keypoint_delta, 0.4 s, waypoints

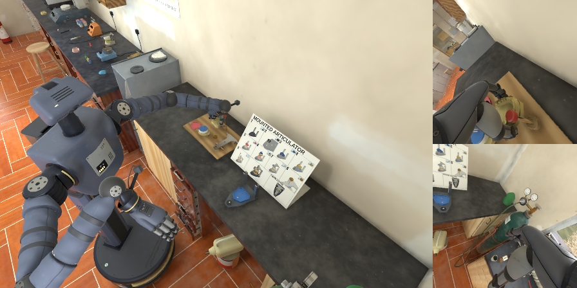R -201 804 385, 0 100 0, 95 0 -30, 96, tips 15 -12 123, 21 106 124, 4 106 125, -13 107 122, -28 104 102. L -4 1055 1199, 0 100 0, 52 0 -85, 61, tips 15 -6 124, 23 -81 125, 7 -85 125, -10 -40 59, -21 -40 54. Base. Camera 1973, -1 73 69, 100 1 0

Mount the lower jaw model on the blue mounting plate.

R499500500500499499500499499t500500500 L493485406457500505535500499t501484500i500508500m500507499r500499498l500498497
